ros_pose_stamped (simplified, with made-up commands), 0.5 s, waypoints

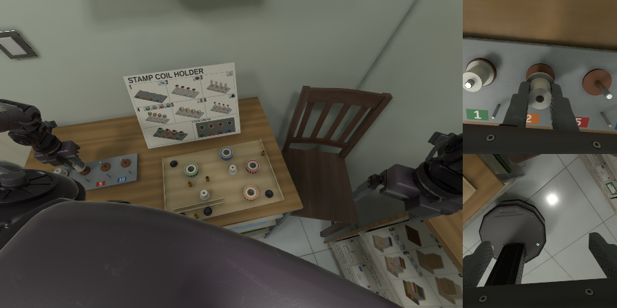R 372 -241 293, 0 0 -100, 0 -100 0, 110. L 228 714 64, 0 0 -100, 58 -82 0, 22. Base. Head 22 58. Camera 118 28 726, 49 20 -85, 38 -93 0
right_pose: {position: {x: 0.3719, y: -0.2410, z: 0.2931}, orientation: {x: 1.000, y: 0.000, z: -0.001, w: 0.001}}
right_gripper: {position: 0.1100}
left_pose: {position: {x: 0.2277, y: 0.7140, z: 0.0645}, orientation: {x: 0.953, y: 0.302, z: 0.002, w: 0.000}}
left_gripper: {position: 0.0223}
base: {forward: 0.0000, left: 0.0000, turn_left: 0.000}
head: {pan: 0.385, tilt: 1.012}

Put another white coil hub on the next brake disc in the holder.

right_pose: {position: {x: 0.3718, y: -0.2409, z: 0.2932}, orientation: {x: 1.000, y: -0.001, z: -0.001, w: 0.000}}
left_pose: {position: {x: 0.2274, y: 0.7135, z: 0.0523}, orientation: {x: 0.953, y: 0.302, z: 0.000, w: 0.001}}
left_gripper: {position: 0.0000}
